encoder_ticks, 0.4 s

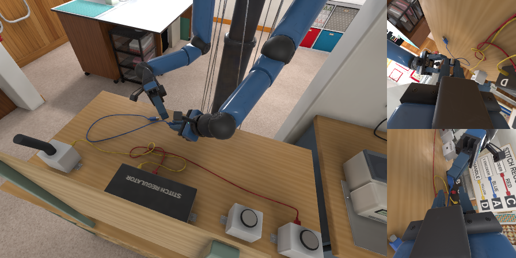R joints 41 -10 101 75 -78 -160, 472 -275 126, 77 58 -25, 36 -8 93, 36. L joints -28 47 32 52 -85 108, 518 -215 126, -40 -68 -61, 91 -20 -37, 13. Torso joints 795. Base. Camera 940 -109 632, -64 -6 -77, -17 98 6
2513,1931,3197,2903,1155,225,36,1730,2583,2415,2643,1078,3273,13,795,0,0,2048

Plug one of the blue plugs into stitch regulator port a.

2429,1950,3158,2903,1240,227,36,1730,2582,2417,2644,1078,3274,0,795,0,0,2048
